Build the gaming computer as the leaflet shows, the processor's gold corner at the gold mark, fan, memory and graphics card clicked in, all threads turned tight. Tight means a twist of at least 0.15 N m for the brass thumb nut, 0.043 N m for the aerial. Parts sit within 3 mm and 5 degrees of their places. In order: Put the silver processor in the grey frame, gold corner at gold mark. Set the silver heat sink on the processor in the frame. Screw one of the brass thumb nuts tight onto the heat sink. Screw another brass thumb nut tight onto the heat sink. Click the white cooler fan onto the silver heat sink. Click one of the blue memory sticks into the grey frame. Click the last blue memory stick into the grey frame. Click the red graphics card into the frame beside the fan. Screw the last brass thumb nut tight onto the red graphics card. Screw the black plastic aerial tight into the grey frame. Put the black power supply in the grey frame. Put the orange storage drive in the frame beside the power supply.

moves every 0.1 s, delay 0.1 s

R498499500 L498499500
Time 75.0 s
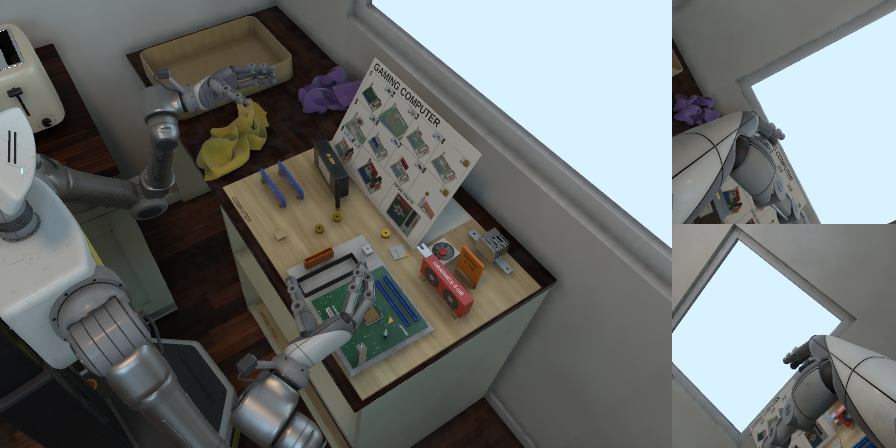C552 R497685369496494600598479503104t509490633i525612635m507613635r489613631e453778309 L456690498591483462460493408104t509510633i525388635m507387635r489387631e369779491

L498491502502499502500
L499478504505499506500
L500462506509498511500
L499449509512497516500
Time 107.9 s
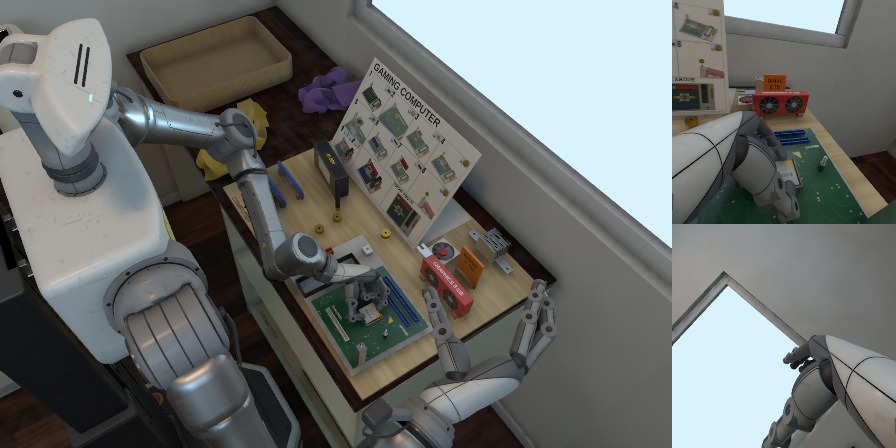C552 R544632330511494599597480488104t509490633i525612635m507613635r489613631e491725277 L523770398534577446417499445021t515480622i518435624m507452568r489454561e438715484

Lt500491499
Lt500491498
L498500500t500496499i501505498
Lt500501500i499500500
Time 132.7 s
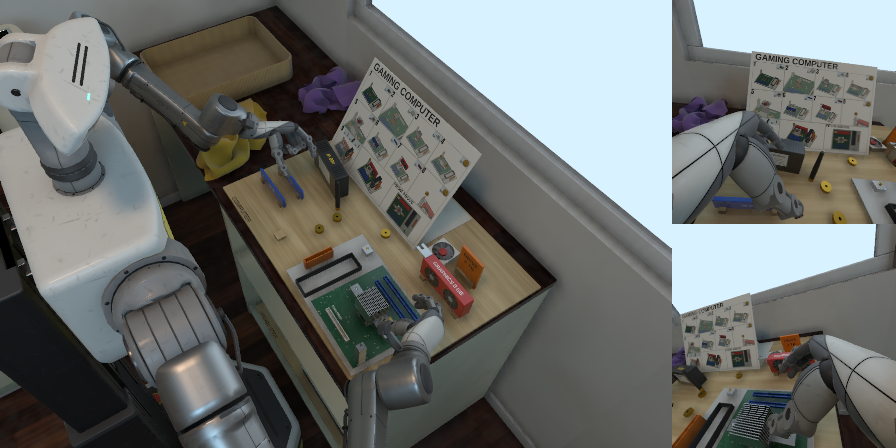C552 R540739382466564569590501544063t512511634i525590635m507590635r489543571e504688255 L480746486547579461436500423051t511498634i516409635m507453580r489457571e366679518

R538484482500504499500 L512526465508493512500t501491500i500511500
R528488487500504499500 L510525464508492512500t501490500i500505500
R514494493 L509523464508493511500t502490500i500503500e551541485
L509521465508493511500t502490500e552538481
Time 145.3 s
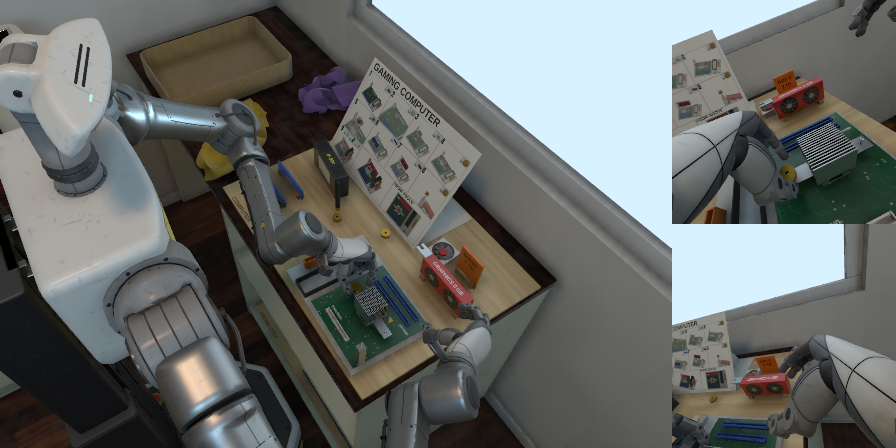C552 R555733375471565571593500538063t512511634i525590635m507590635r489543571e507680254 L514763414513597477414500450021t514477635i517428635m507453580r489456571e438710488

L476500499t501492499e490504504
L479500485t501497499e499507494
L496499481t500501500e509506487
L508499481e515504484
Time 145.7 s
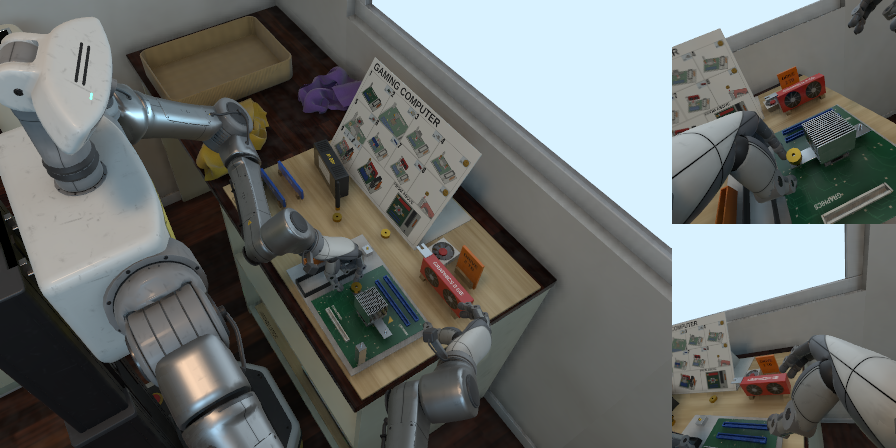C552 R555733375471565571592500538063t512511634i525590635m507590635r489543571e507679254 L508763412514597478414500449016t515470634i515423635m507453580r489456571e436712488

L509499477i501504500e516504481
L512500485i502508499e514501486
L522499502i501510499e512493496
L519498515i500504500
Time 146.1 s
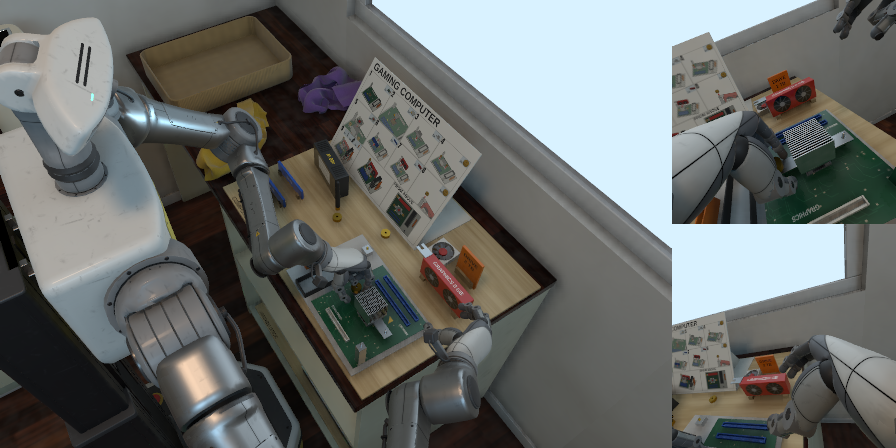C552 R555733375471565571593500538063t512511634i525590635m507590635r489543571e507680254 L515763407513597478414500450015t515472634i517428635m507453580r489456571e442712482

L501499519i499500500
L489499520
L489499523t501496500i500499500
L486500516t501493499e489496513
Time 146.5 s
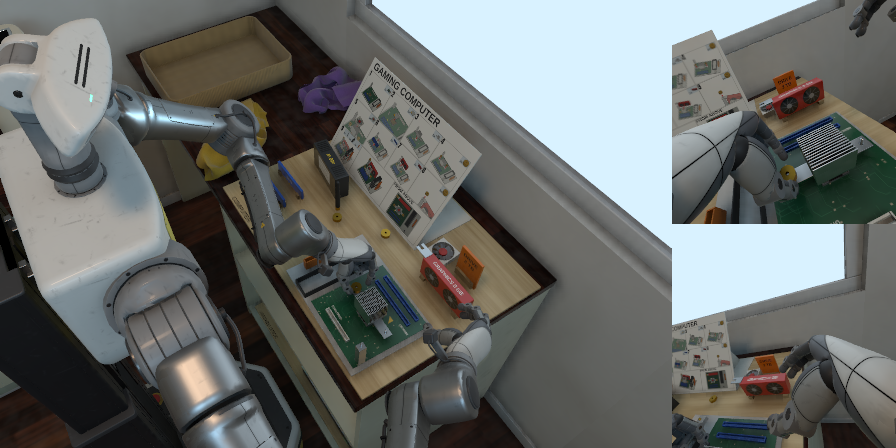C552 R555733375471565571593500538063t512511634i525590635m507590635r489543571e507680254 L514763415513597477414500450021t514477635i516428635m507453580r489456571e437711488

L476500499t501492499i500499500e491503504
L479499485t501497500e497508494
L496499481t500501500e508506487
L508500481
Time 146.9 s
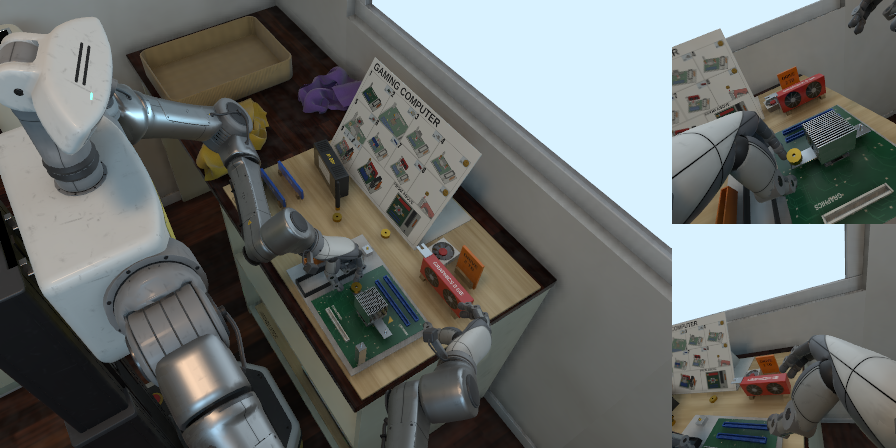C552 R555733375471565571592500538063t512511634i525590635m507590635r489543571e507679254 L508763412514597478414500449016t515470634i515424636m507453580r489456571e436712488

L508500477i501504500
L511500484i502508499
L521499502i501510499e513493496
L519498516i500504499e507488507
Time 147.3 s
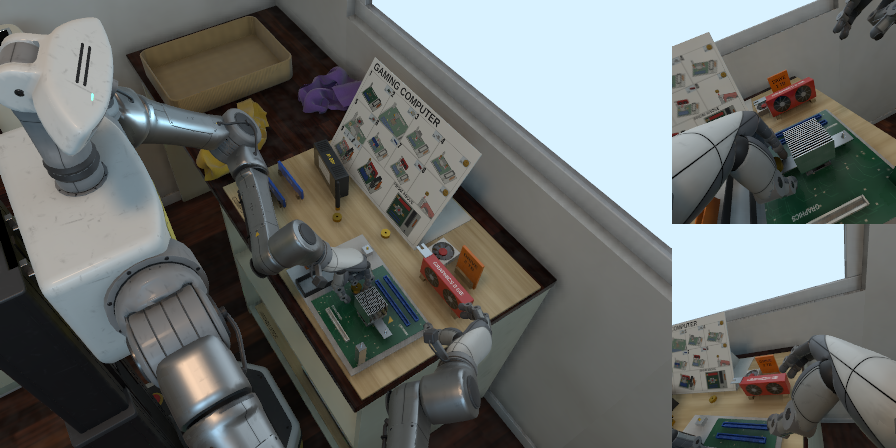C552 R555733375471565571593500538063t512511634i525590635m507590635r489543571e507680254 L515763407513597478414500450015t515472634i517428635m507453580r489456571e441713482

L502498519i499500500
L490499519i500498500
L489499523t501496500
L494499520t501493499
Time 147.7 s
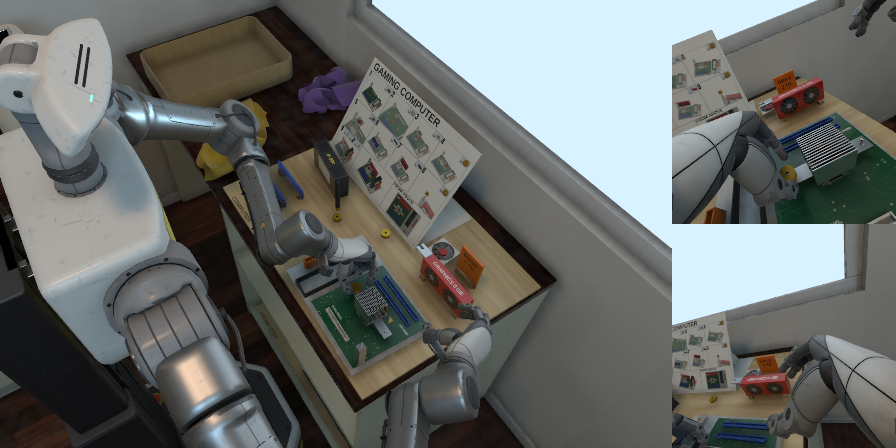C552 R555733375471565571593500538063t512511634i525590635m507590635r489543571e507680254 L514763415513597477414500450021t514477635i517428635m507453580r489456571e437711488

L498500511t501492499
Lt501497499
Lt500500501
Lt500501500
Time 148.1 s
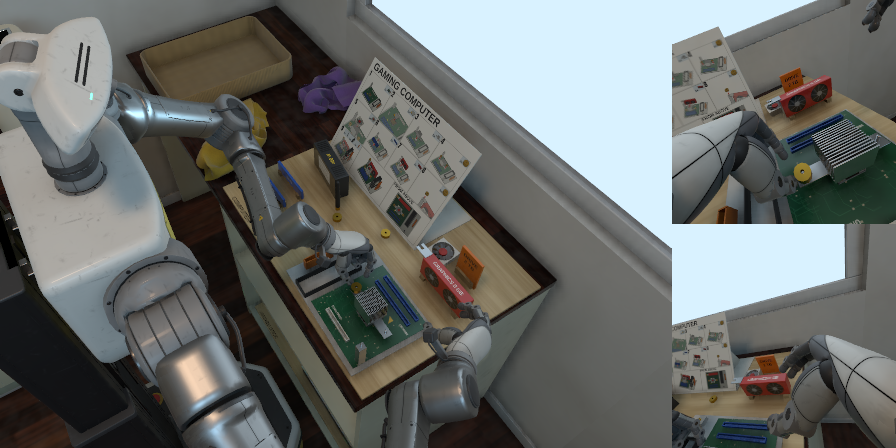C552 R555733375471565571593500538063t512511634i525590635m507590635r489543571e507679254 L514763417513597478414500450015t515471634i517427635m507453580r489456571e436710490

hold
hold
L484499492e498503498
L473499484e496508495
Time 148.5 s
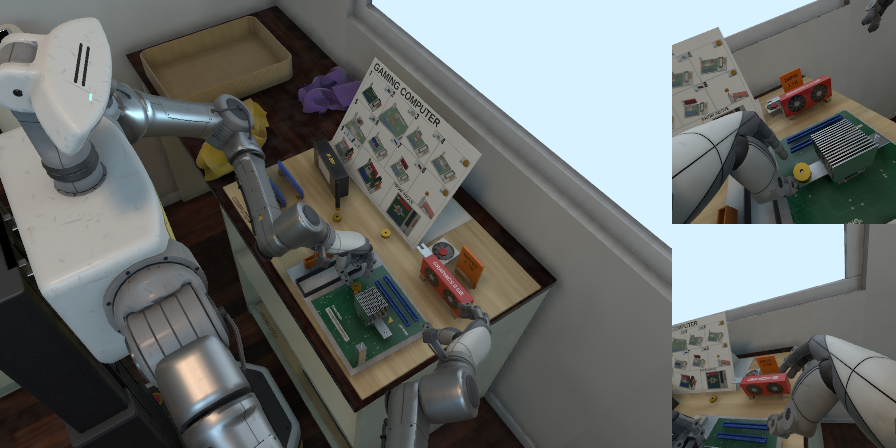C552 R555733375471565571593500538063t512511634i525590635m507590635r489543571e507680254 L512763416513597477413500450016t515472634i517427635m507453580r489456571e435711490

L484499482
L503500483
L511500480
L510500478i501507500
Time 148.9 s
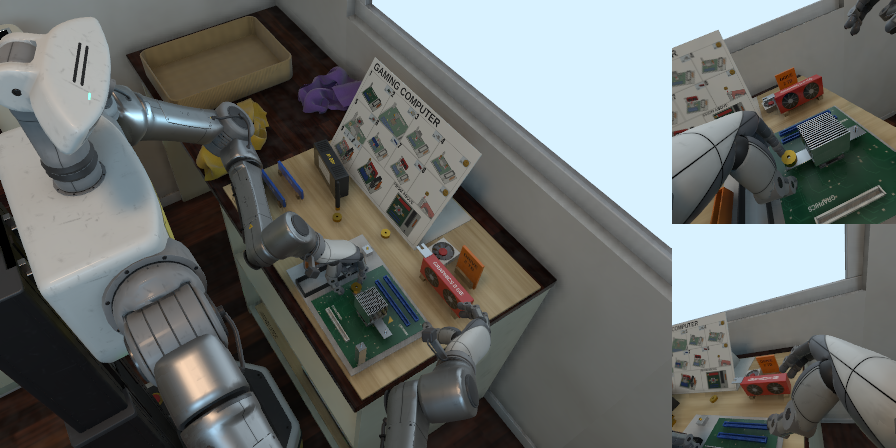C552 R555733375471565571592500538063t512511634i525590635m507590635r489543571e507680254 L510763409513597478414500449019t515472634i515420636m507453580r489456571e438714485

L516499492i501510499e514496491
L523498509e512488502
L512499519i500501500
L494499520i500498500
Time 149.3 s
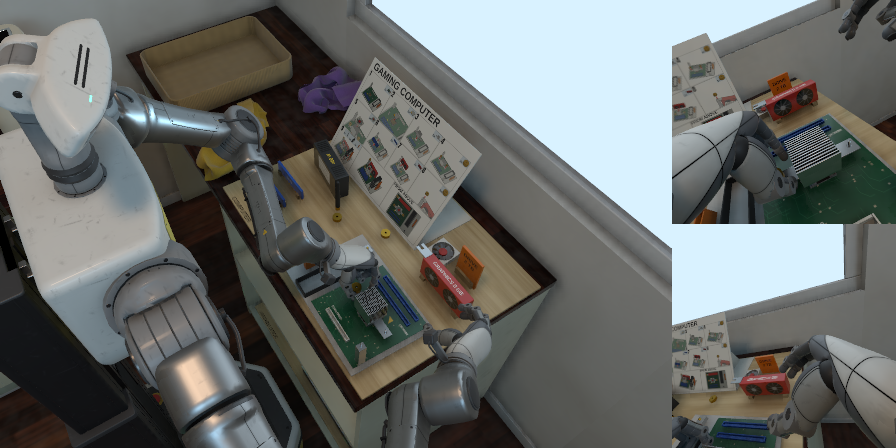C552 R555733375471565571593500538063t512511634i525590635m507590635r489543571e507680254 L517763409513597477413500450016t515472634i516429635m507453580r489456571e441711484

L488499521
L489499522t501495500
L482499508t501492499e490499509
L474500490e493506499
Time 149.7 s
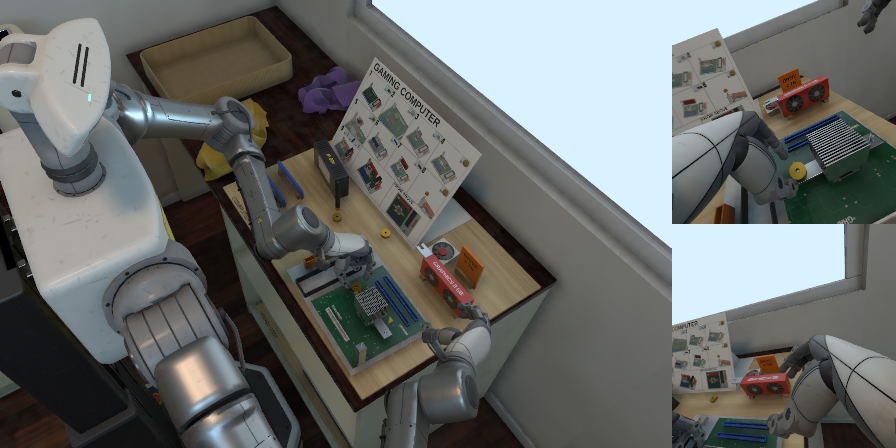C552 R555733375471565571592500538063t512511634i525590635m507590635r489543571e507680254 L511763416513596477414500450016t515472634i517427635m507453580r489456571e435711490

L486500482t500499500
L503500481t500501500
L510499479
L509499479t500501500i501507500
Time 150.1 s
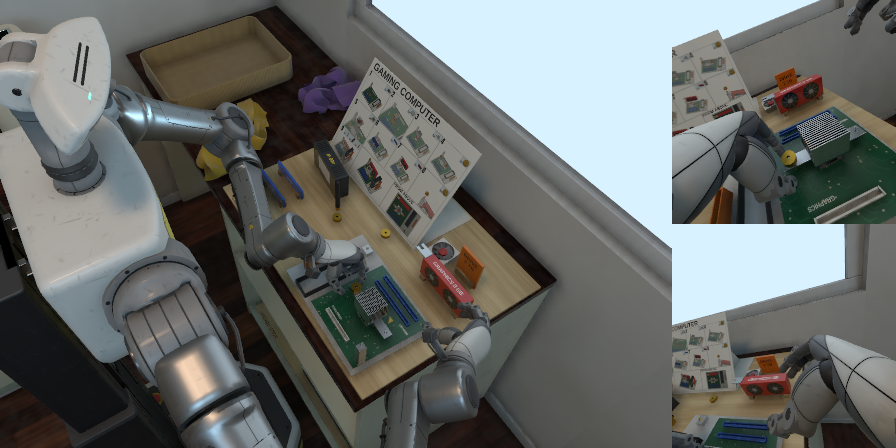C552 R555733375471565571592500538063t512511634i525590635m507590635r489543571e507679254 L510763409513597478414500449019t515471634i515420636m507453580r489456571e438714484

L516499493i502510499e515495492
L523499509i501508499
L512499519i500501500
L494499519i499498500
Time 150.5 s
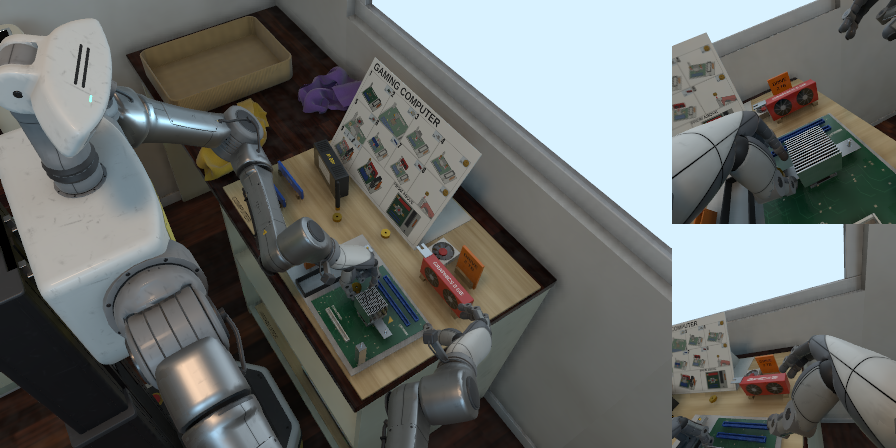C552 R555733375471565571593500538063t512511634i525590635m507590635r489543571e507680254 L517763410513597477413500450016t515473634i517429635m507453580r489456571e441712484

L488499521
L489499522t501495499e488493517
L482499508t501492499e490498509
L474499490e492507498
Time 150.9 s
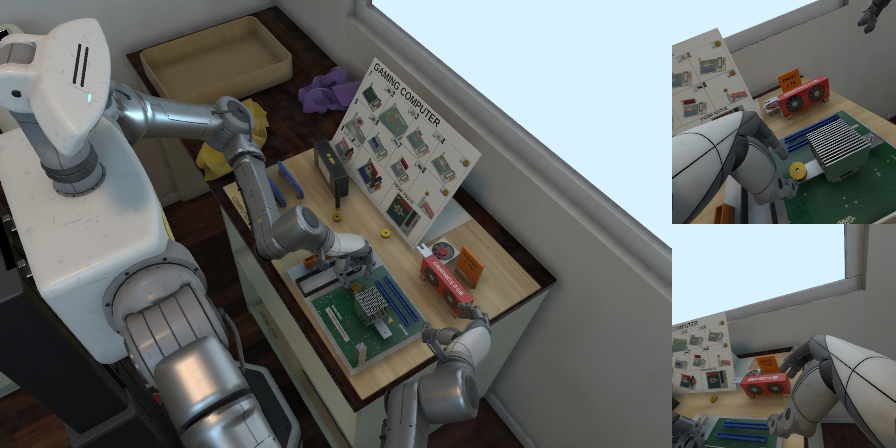C552 R555733375471565571593500538063t512511634i525590635m507590635r489543571e507680254 L512763416513597477414500450016t515472634i516427635m507453580r489456571e435711490

L486499482t500499500e502509490
L503500481t500501500e512505485
L510499480e516504482
L509500479i502506499e515504482
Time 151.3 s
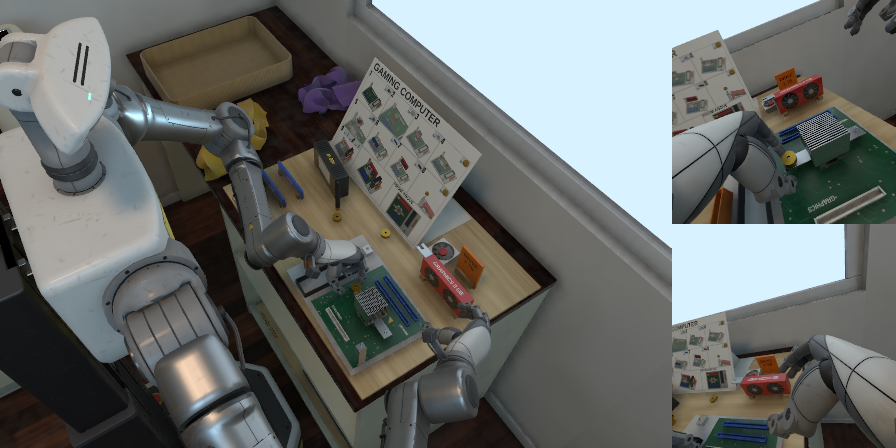C552 R555733375471565571592500538063t512511634i525590635m507590635r489543571e507679254 L510763409513597478414500449019t515471634i515420636m507453580r489456571e438714485

L516500492i502509499e513498491
L523498509i501508499e510491501
L512498519i500502500e501491510
L494499519i499499500e490495514
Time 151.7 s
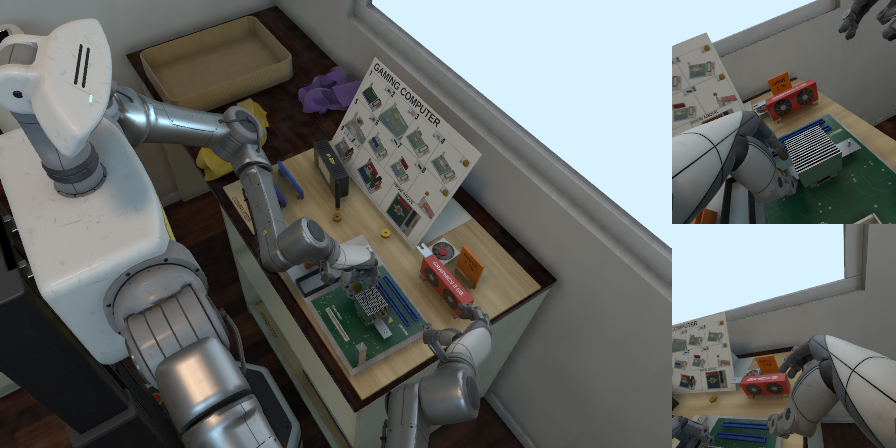C552 R555733375471565571593500538063t512511634i525590635m507590635r489543571e507680254 L517763410513597477413500450015t515472634i517429635m507453580r489456571e441712484

L488500521t500499500e486496516
L489500522t501495500
L482499508t501493499
L474499490t501494499
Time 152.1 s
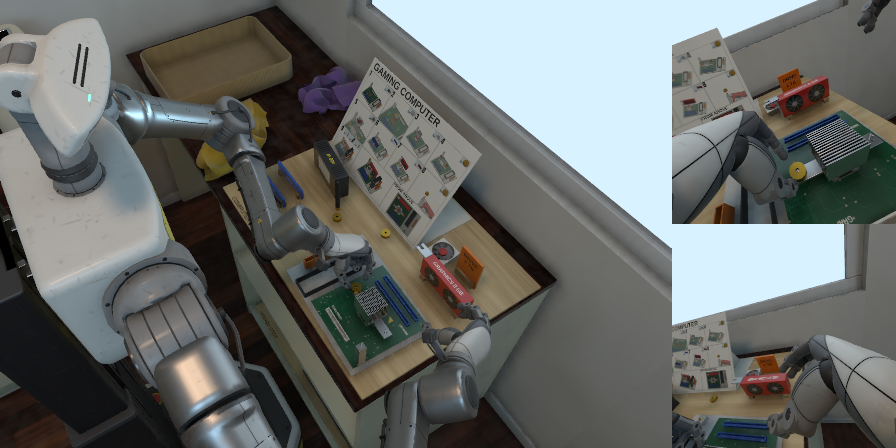C552 R555733375471565571592500538063t512511634i525590635m507590635r489543571e507680254 L512763416513596477414500450016t515472634i516427635m507453580r489456571e435711489

L486499482t500499500e502508490
L503500482e514503486
L510499480t500501500e518502483
L509500478t500501500i501506500
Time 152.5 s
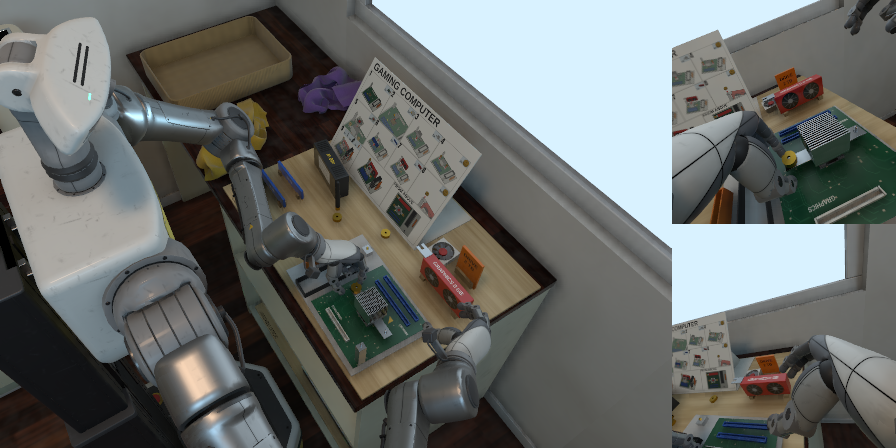C552 R555733375471565571592500538063t512511634i525590635m507590635r489543571e507680254 L510763409513597478414500449018t515471634i515420636m507453580r489456571e438714485

L516499492i502509499
L523499509i501508499
L512499519i500501500e501490510
L494499519e492493515
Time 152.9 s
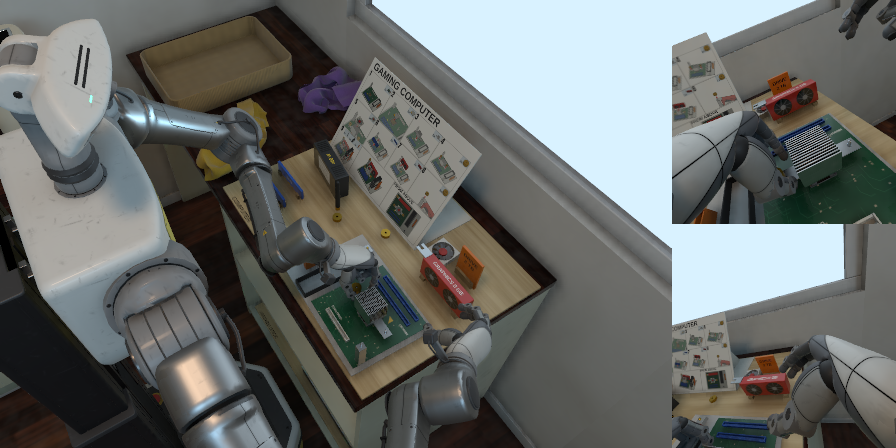C552 R555733375471565571593500538063t512511634i525590635m507590635r489543571e507680254 L517763410513597477413500450016t515473634i517429635m507453580r489456571e441712484

L488499521e487495517
L491499524t501495499e487494517
L496499516t502493499
Lt501494499
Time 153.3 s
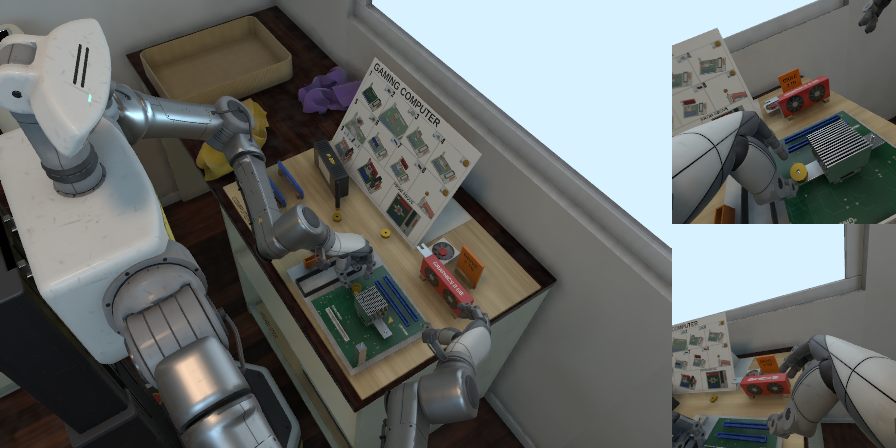C552 R555733375471565571592500538063t512511634i525590635m507590635r489543571e507680254 L514763417513597477414500450016t515472634i516428636m507453580r489456571e436710490

Lt500499500
hold
hold
hold
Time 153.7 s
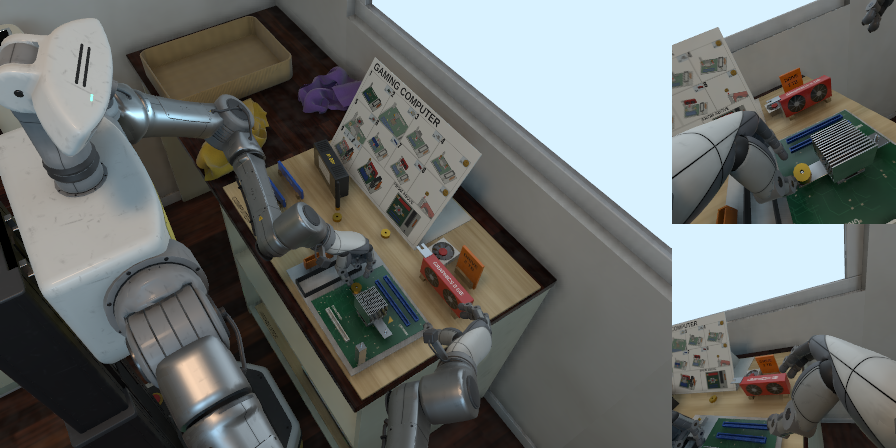C552 R555733375471565571592500538063t512511634i525590635m507590635r489543571e507680254 L514763417513597478413500450015t515471634i516428636m507453580r489456571e436710490

L486499494t500501500
L476500486
L487500483
L504500483e514502486
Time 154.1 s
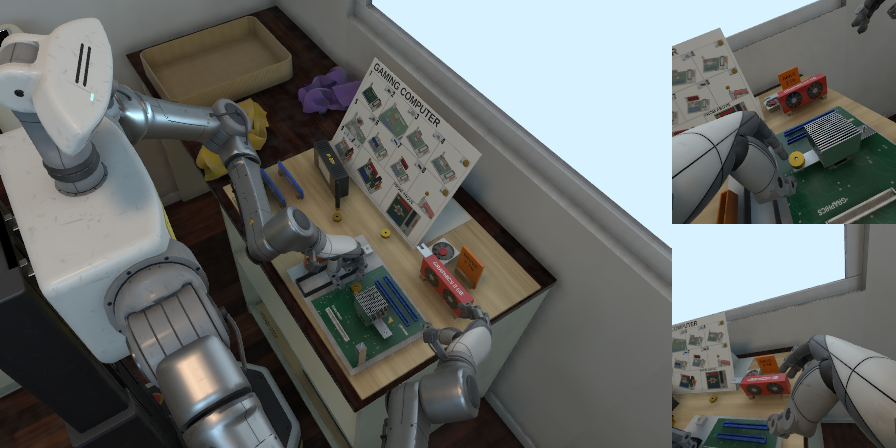C552 R555733375471565571592500538063t512511634i525590635m507590635r489543571e507680254 L508763413513597478414500450016t515472634i516426636m507453580r489456571e434714488

L511499480
L510499479
L515499492i501506499
L520499509
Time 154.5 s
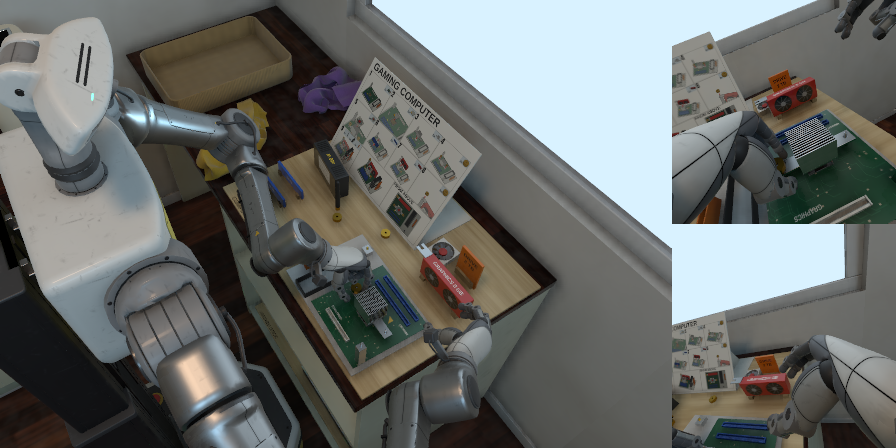C552 R555733375471565571593500538063t512511634i525590635m507590635r489543571e507680254 L514763406513597478414500450016t515472634i516427636m507453580r489456571e440714482

L509499518i500501500e501491510
L493499519i500499500e492493515
L488499521e487495517
L489499522t501494500e486495516
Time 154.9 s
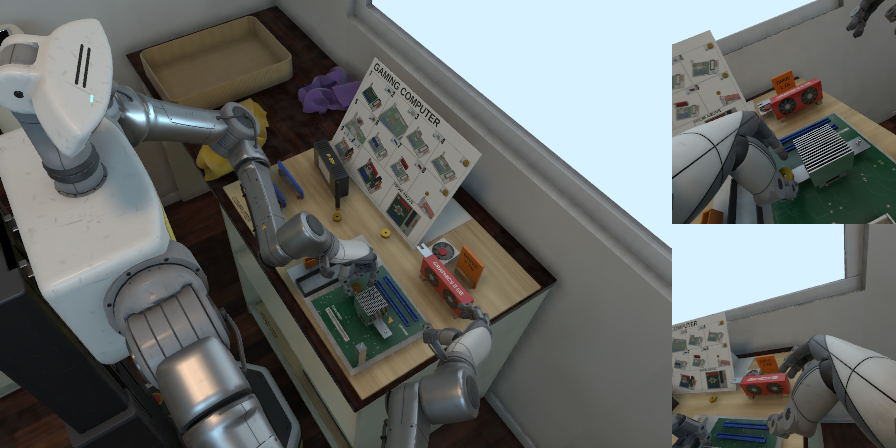C552 R555733375471565571593500538063t512511634i525590635m507590635r489543571e507680254 L515763413513597477414500450022t514478635i517427635m507453580r489456571e438712487

L483499509t502492499e489500508
L477499492e493507498
L488500483t500499500e503508490
L504500482t500501500
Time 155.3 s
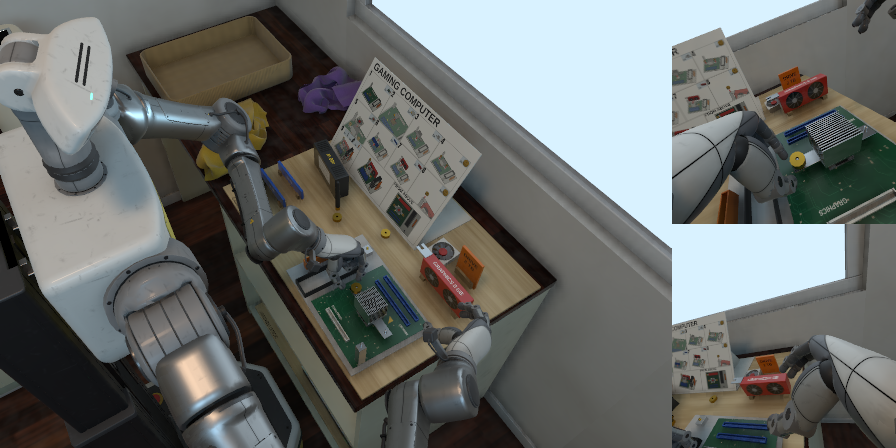C552 R555733375471565571592500538063t512511634i525590635m507590635r489543571e507680254 L509763413513597477414500450015t515470634i516426636m507453580r489456571e435713488

L510499480
L509499480t500501500i501504499
L515499493i501506499
L521499509e510490501
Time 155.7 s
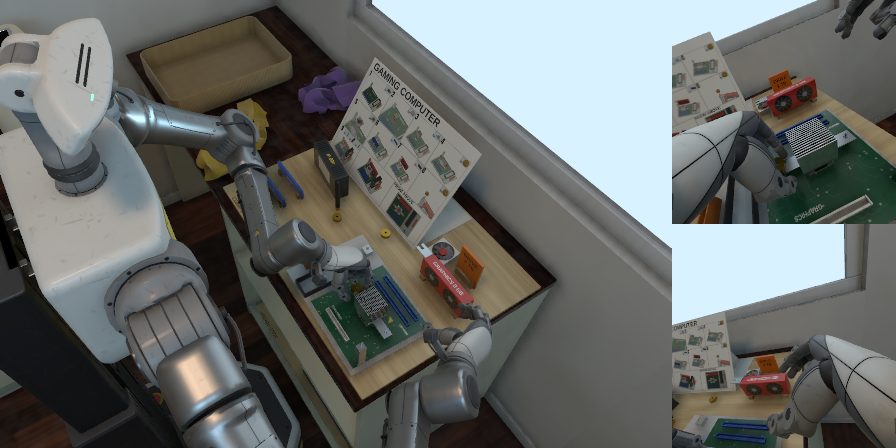C552 R555733375471565571593500538063t512511634i525590635m507590635r489543571e507680254 L514763407513597478414500450016t515471634i517427635m507453580r489456571e440715482

L509499518i500501500
L493499519
L487499521i499499500
L489499523t501494499
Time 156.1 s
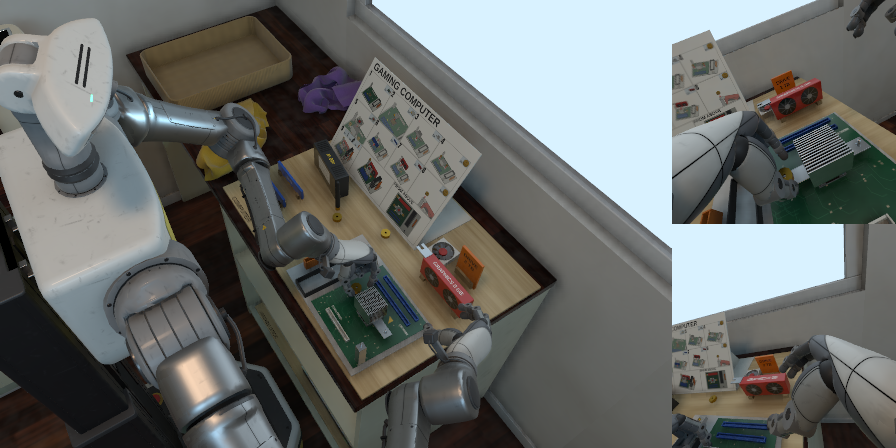C552 R555733375471565571593500538063t512511634i525590635m507590635r489543571e507680254 L515763413513597478414500450022t514478635i517428635m507453580r489456571e437712487

L483499509t501491499e490499509
L477500491t501493499e494505499
L488500483t500499500e504507490
L504499482t500501500e513504486
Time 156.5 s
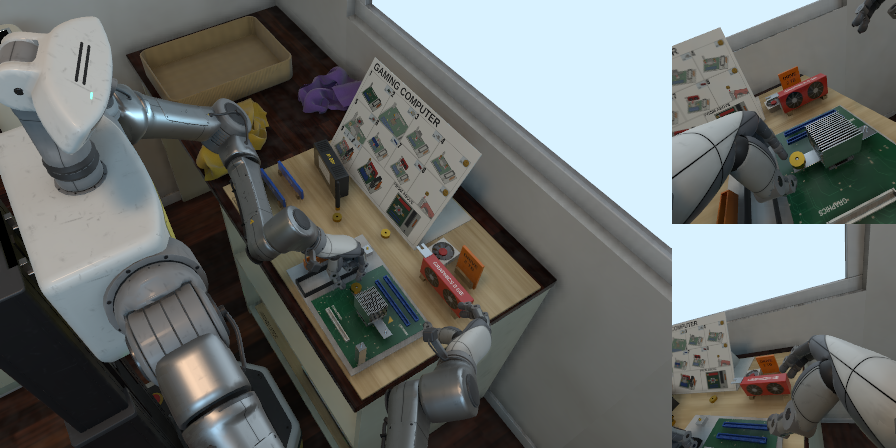C552 R555733375471565571592500538063t512511634i525590635m507590635r489543571e507679254 L509763413513597478414500450014t515469634i516427635m507453580r489456571e434713488

L510499480
L508499480t500501500i501504500
L514499494t500501500i501506499
L521499510i501504500e510491501
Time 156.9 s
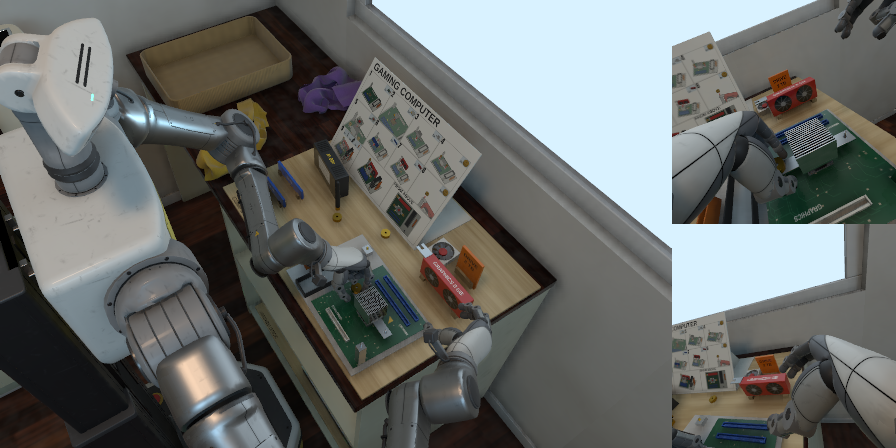C552 R555733375471565571592500538063t512511634i525590635m507590635r489543571e507680254 L514763407513597478414500450015t515471634i516427635m507453580r489456571e440715482

L510499517i500501500e501490509
L493499518i500499500e491495514
L487499521t500499500e486496517
L488499525
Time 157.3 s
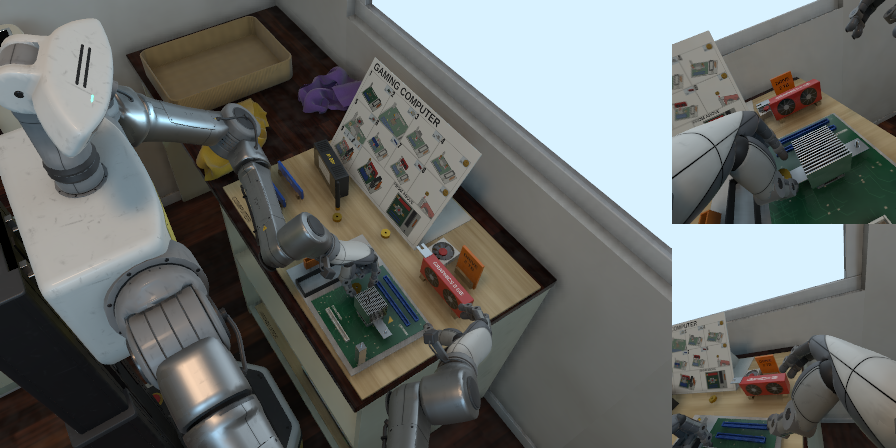C552 R555733374471564571593500538063t512511634i525590635m507590635r489543571e507680254 L515763413513597478414500450022t514478635i517427635m507453580r489456571e438712487

L482499510t501492499
L476500492
L488500483t500499500
L505499481e514502486
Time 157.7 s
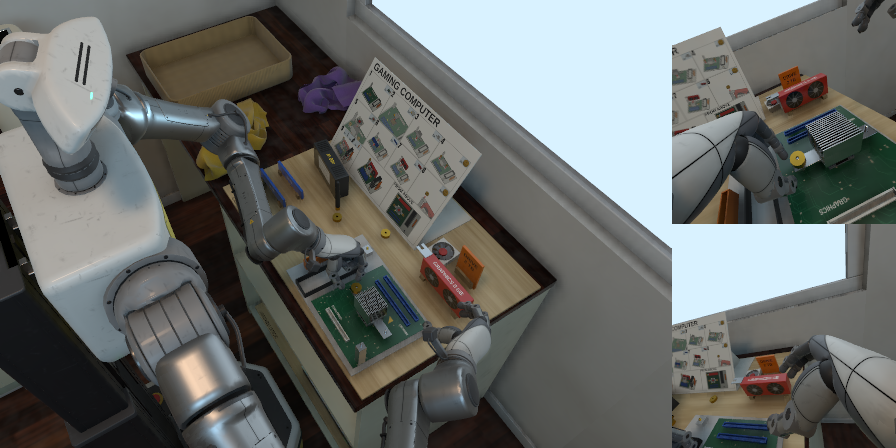C552 R555733375471565571592500538063t512511634i525590635m507590635r489543571e507680254 L508763413513597477414500450015t515471634i517427635m507453580r489456571e434714488

L510499480
L508499480i501505500
L514499494i500506499
L521498509i500503500e510491501
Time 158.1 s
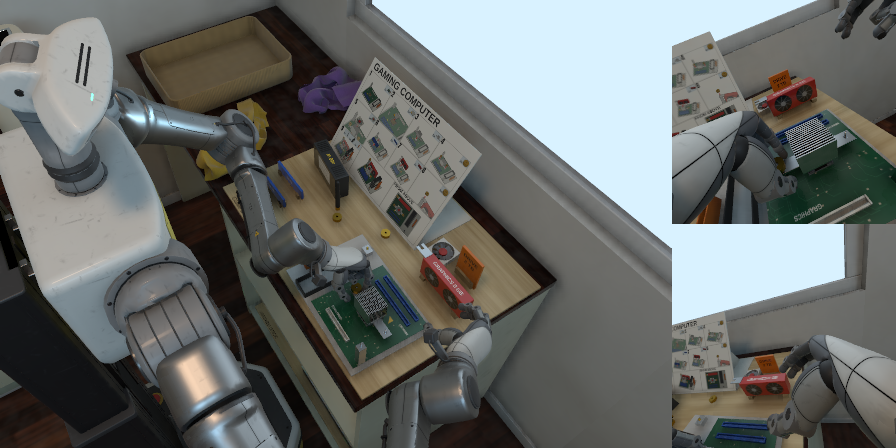C552 R555733375471565571592500538063t512511634i525590635m507590635r489543571e507680254 L514763407513597478414500450015t515471634i517427635m507453580r489456571e440715482

L510499517i499500500e502490510
L493499518i500499500
L487499521
L490498524501498500500
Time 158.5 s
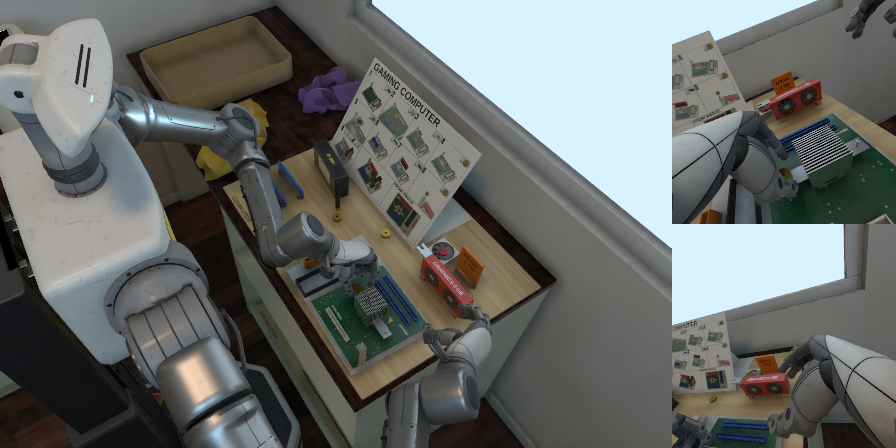C552 R555733374471564571593500538063t512511634i525590635m507590635r489543571e507680254 L515763413513597478414500450022t514478635i516427635m507453580r489456571e437712487

L494491510500491500500t502492499
L495486493500483500500t501493499e509512480
L495488483500481500500t501497499e513516471
L495494484501484500500t500501500
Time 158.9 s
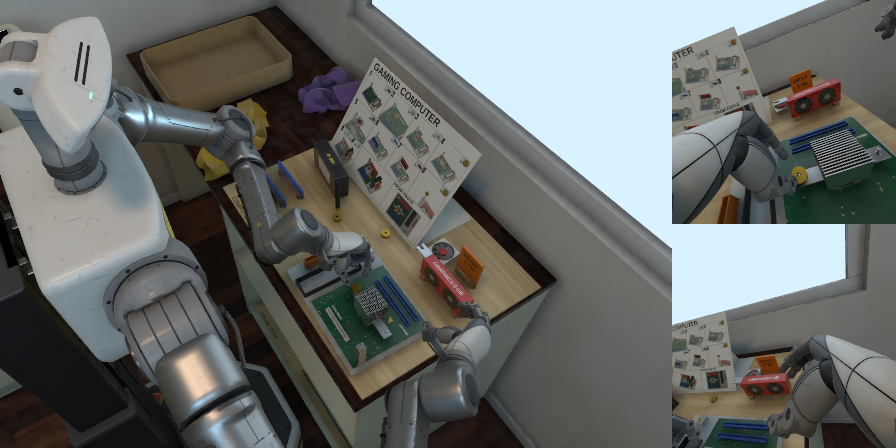C552 R555733375471565571592500538063t512511634i525590635m507590635r489543571e507680254 L513759414517596480425500434013t515469634i517427635m507453580r489456571e438716482

L496497492501491500500
L497499498
hold
hold
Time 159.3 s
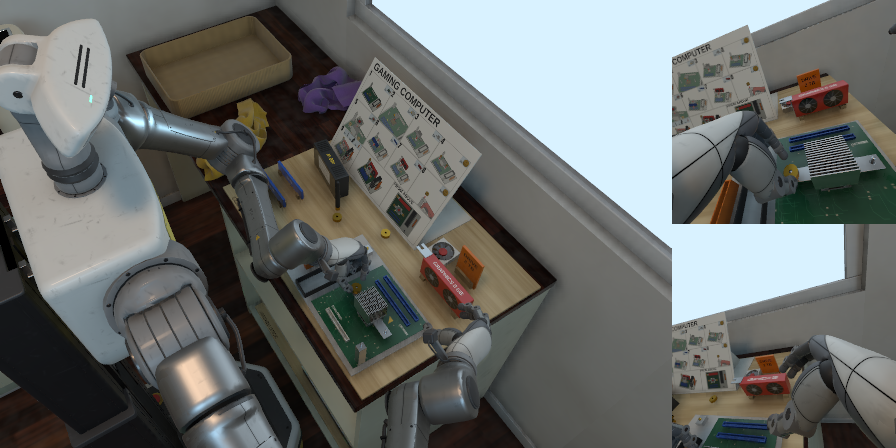C552 R555733375471565571592500538063t512511634i525590635m507590635r489543571e507680254 L512759412519597482430500428015t515471634i517427635m507453580r489456571e439718478

hold
hold
hold
hold
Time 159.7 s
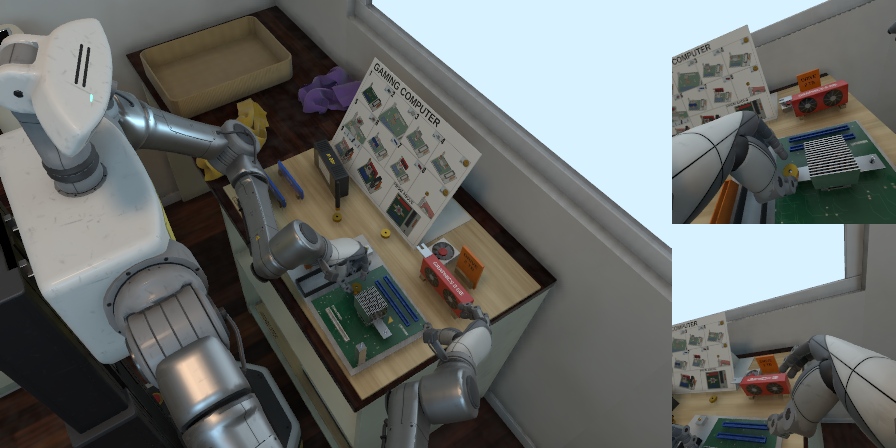C552 R555733375471565571593500538063t512511634i525590635m507590635r489543571e507680254 L512759411518597482430500428015t515471634i517427635m507453580r489456571e440718477

Lt499505501i500494501m500500504
Lt497516502i500484502m499498521
Lt495529501i503471501m498476544
Lt495532498i507470498m498446547
Lt497523497i506480498m499445529
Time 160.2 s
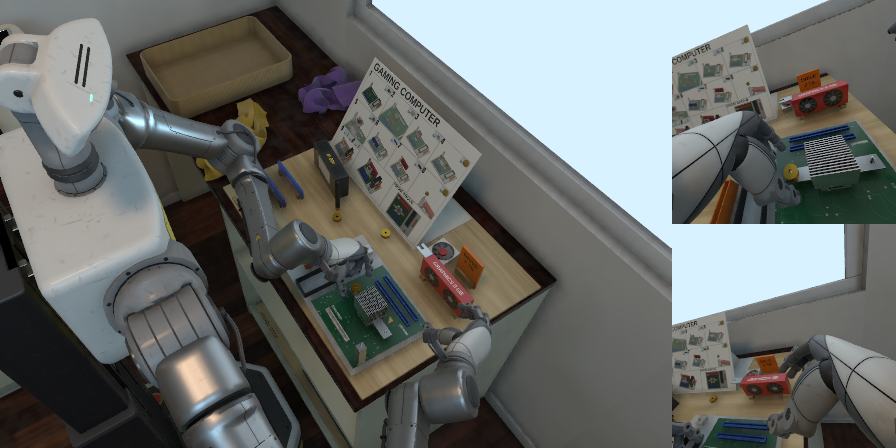C552 R555733375471565571593500538063t512511634i525590635m507590635r489543571e507680254 L512759411518597482430500428070t510499636i520398637m505428627r489456571e440718477

Li506490498m502461508
Lm502482500
hold
Lt501496500i501498499m501504500
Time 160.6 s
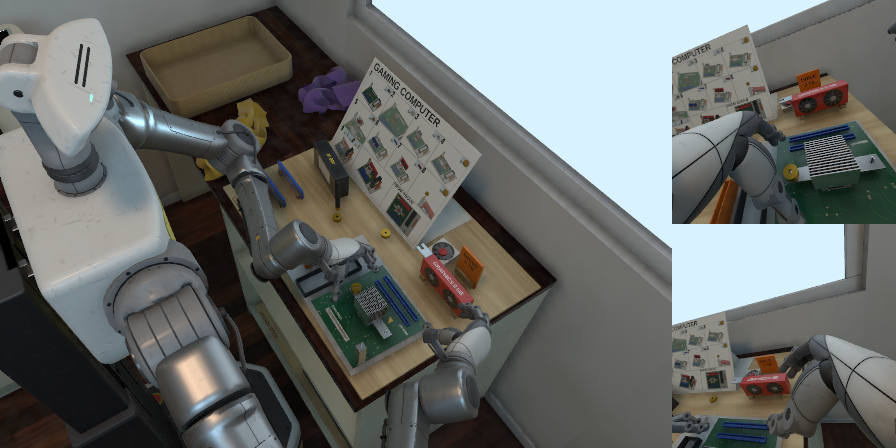C552 R555733375471565571593500538063t512511634i525590635m507590635r489543571e507680254 L512759411518597482430500428104t509510633i525392636m506388635r489456571e440718477

Lt501493500i500501499m500509500
L499500500t501491500i500504499m500512500
L499501500t502490500i500505498m500511500
L499502500500499499500t502490500i500504498m500511500
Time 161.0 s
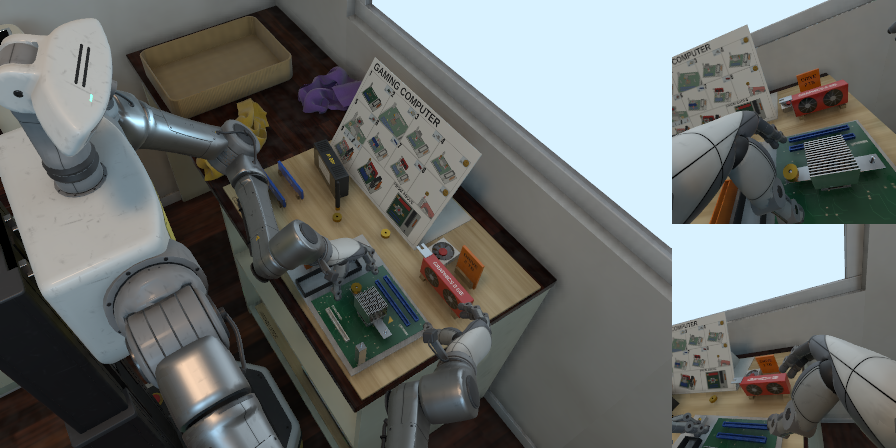C552 R555733375471565571593500538063t512511634i525590635m507590635r489543571e507680254 L512759411518597482430500428084t510499633i525398636m507401635r489456571e439718477

Lt502490500i500505499m500510500
L498501501500500500500t502490500i500507500m500510500
L499501501t502489500i500510500m500511500
L499501500t502489500i500511500m500511500
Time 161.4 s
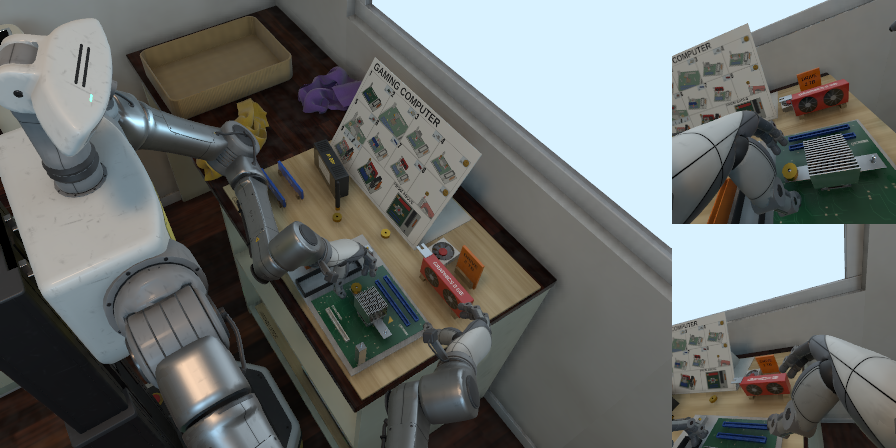C552 R555733375471565571593500538063t512511634i525590635m507590635r489543571e507680254 L512760411519597482431500428060t513486633i525407635m507414635r489456571e439719477

L499501500t502490501i500511500m500506500
L499501500t501492501i500510500m500504500
L499501500t500499500i500510500m500503500
L498501500t500498500i500505500
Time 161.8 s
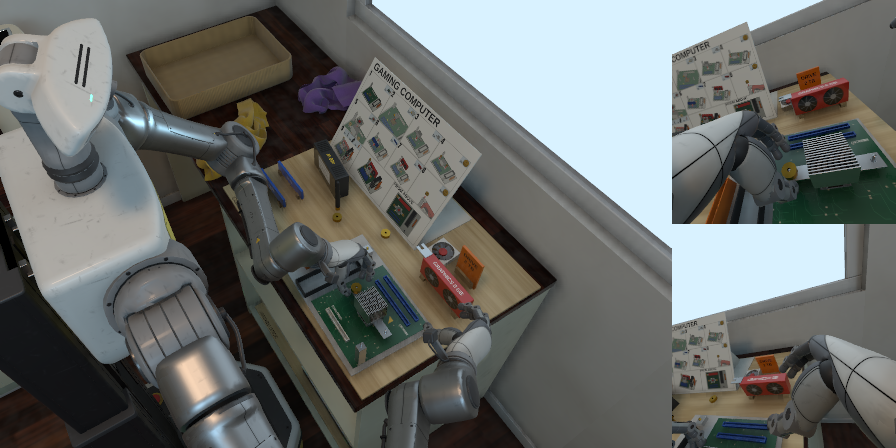C552 R555733375471565571593500538063t512511634i525590635m507590635r489543571e507680254 L513761411519597482431500428039t514476634i525420635m507422635r489456571e439719477

L498501500t500501500i500499500m500499500
L499501501t500495500i500500499m500502500r500500499
L499501500t500499500i500501500m500501500r500500501
L499501500t500498499i500501500m500501500r500500501
